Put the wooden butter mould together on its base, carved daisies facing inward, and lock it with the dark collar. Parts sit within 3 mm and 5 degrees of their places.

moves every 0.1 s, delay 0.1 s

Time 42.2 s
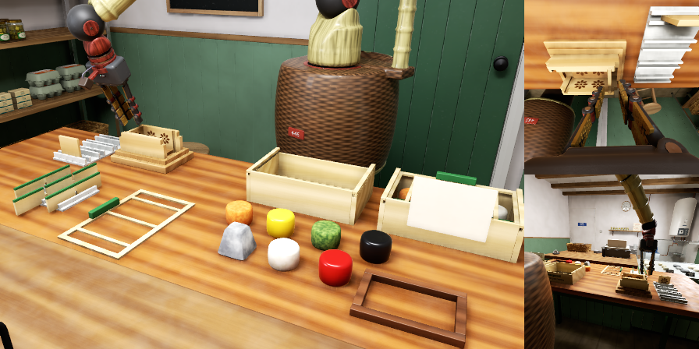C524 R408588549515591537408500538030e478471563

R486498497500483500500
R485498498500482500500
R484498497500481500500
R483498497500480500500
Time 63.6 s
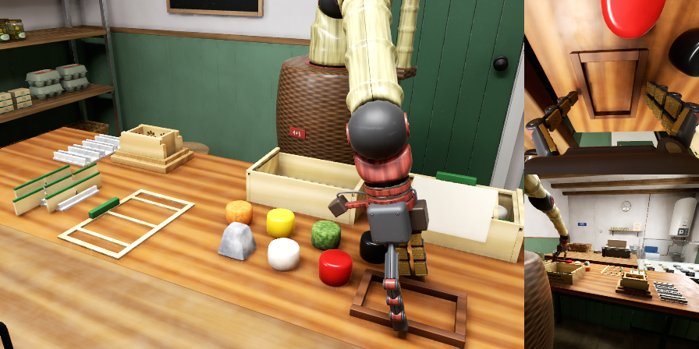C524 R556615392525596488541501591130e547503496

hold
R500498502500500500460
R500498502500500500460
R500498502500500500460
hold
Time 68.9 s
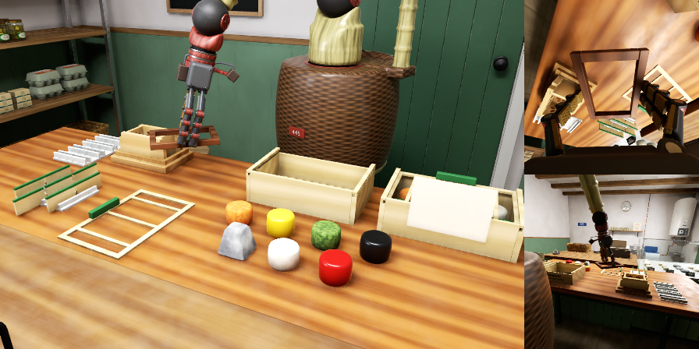C524 R450588513473596494520499402113e518442564

R461498544501525501500
R461498544501526501500
R464498542501525501500
R467497538501522501500
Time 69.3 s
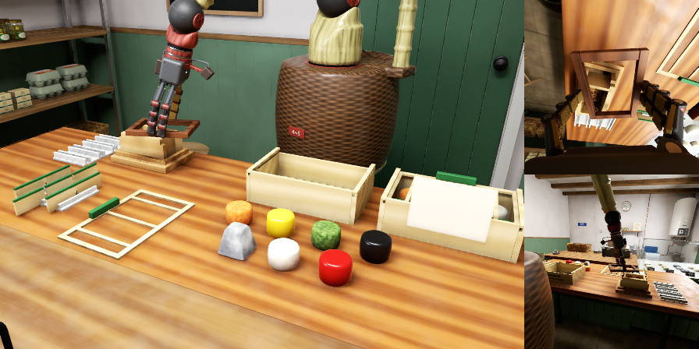C524 R434588531473596504482499402113e512444569

R473498531501518501500
R479499524501514501500
R486501516501509501500
R492504509501505500500
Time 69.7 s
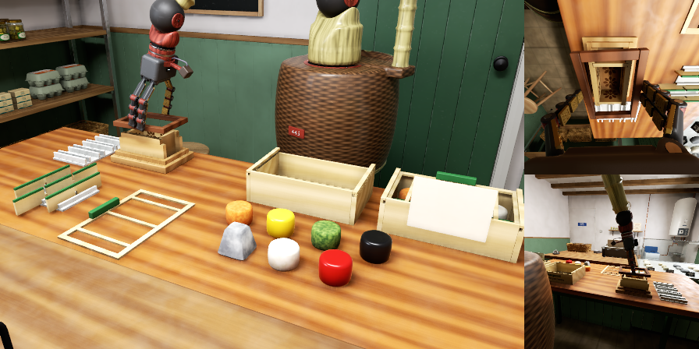C524 R423589543474596511459499409113e505447572

R498505503
R500505501500500501500
hold
R501500500
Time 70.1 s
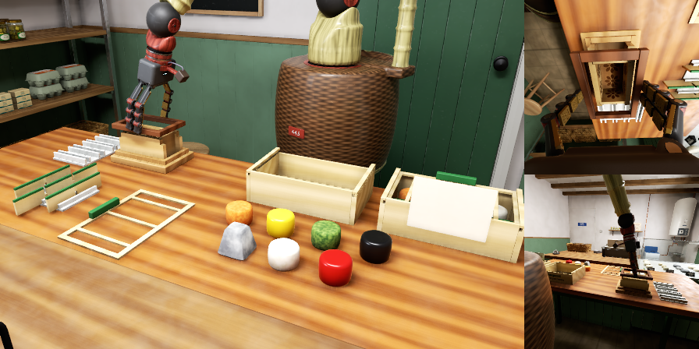C524 R422592544474596512456500410113e503449572

R501498500
hold
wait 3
R502499499
hold
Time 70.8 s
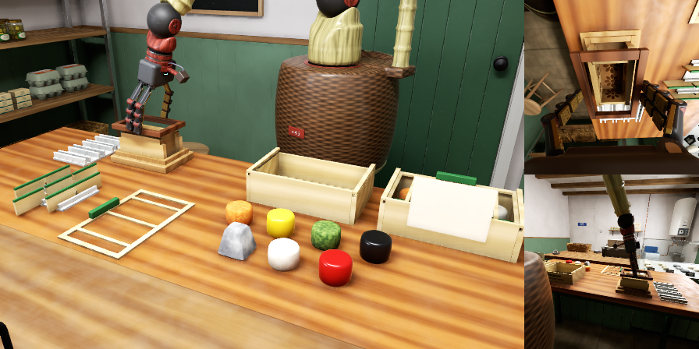C524 R422592544474596512457499410113e503449572

hold
hold
R502500500
R502501500500500499500
R502503500
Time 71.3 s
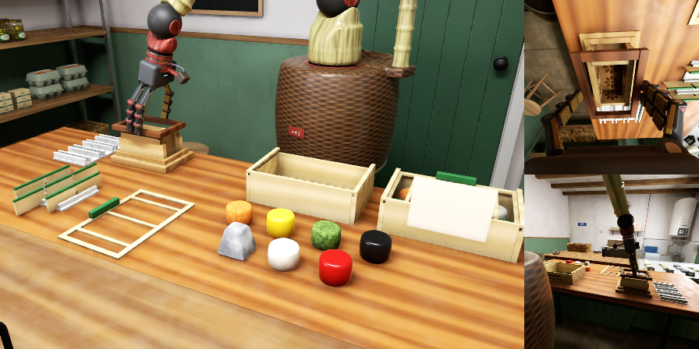C524 R422592544474596512457500410113e503450571

R500503500
R501503500
R501503500
R502503501
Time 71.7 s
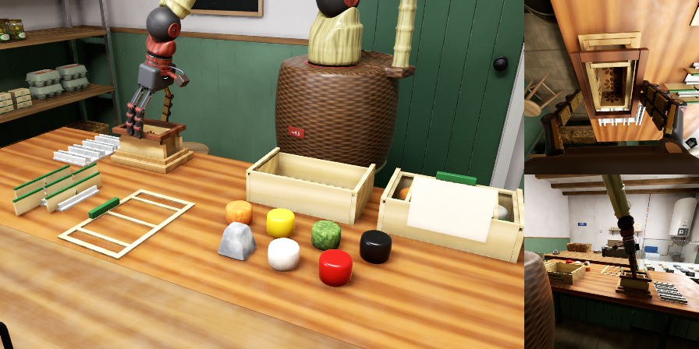C524 R422594543475596512457500410113e502451571

R501504501
R501504501
R501504500
R501503500
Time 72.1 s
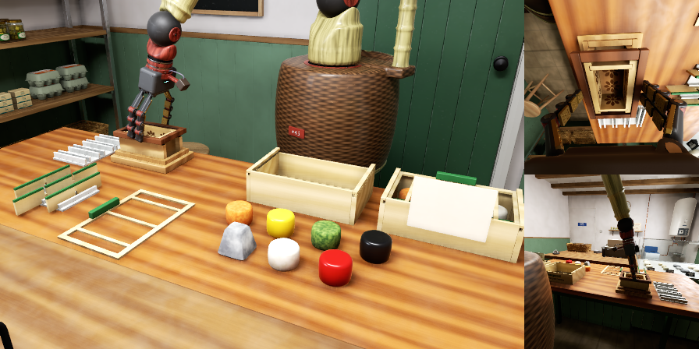C524 R422597544475596512457500410113e501452570

R501502500
R501501501
hold
hold
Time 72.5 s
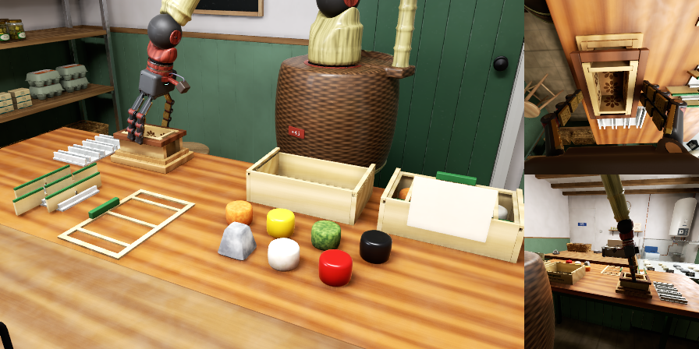C524 R422598544475596512457500410113e501453570

R501500501500500500519
hold
hold
hold
hold
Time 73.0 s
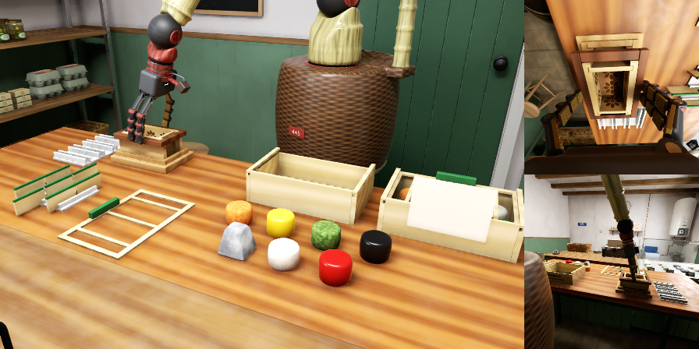C524 R422598544475596512457500410114e501453570

hold
hold
hold
R501496500
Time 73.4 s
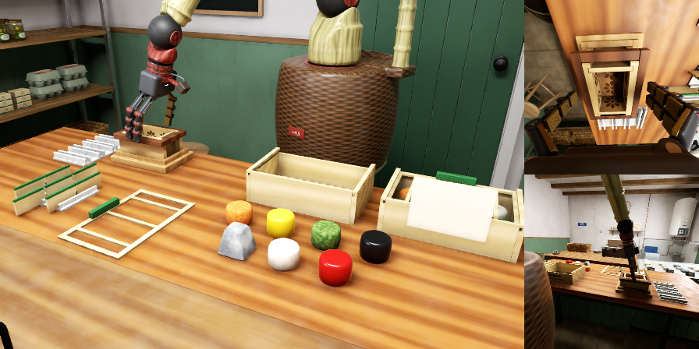C524 R422598544475596512457500410132e500454570

R501492500
R501486500
R501478501
R502470500
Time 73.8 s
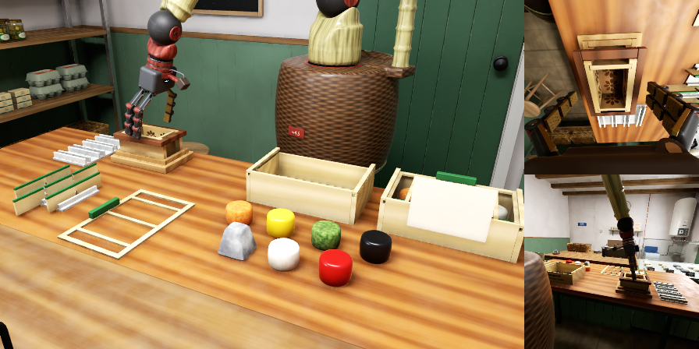C524 R422595544475596512457500410132e501452570

R505463499
R506462497
R505466498
R503475499
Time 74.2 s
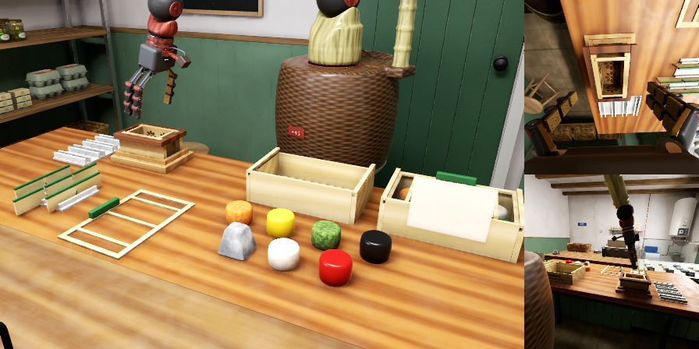C524 R424581543474596511457499410132e507444573

R501483500
R500491501
R500495501
hold
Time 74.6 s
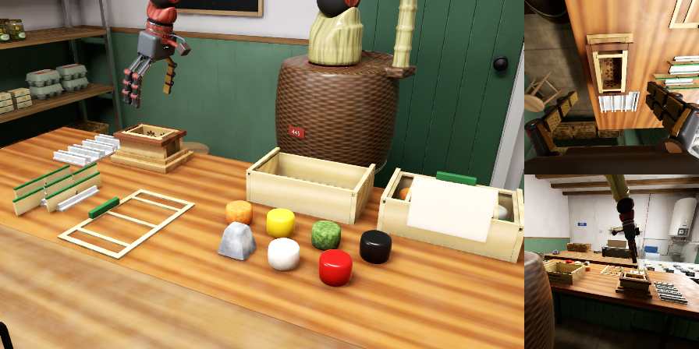C524 R424575543475596512457500410132e510440575

hold
hold
hold
hold
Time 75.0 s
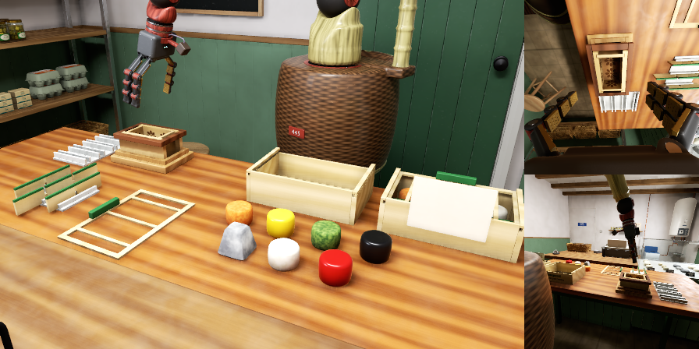C524 R424575543475596512457500410132e510440575

hold
hold
hold
hold
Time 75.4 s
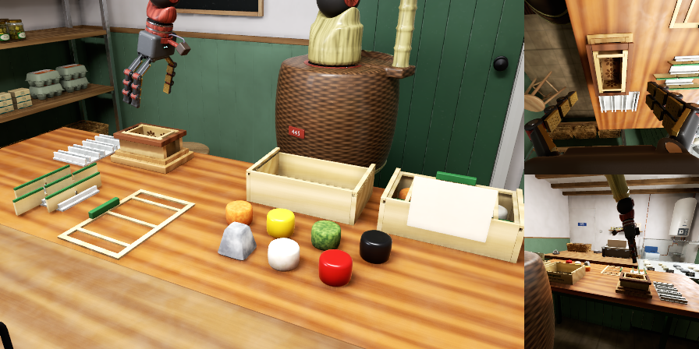C524 R424575543475596512457500410132e510440575

done
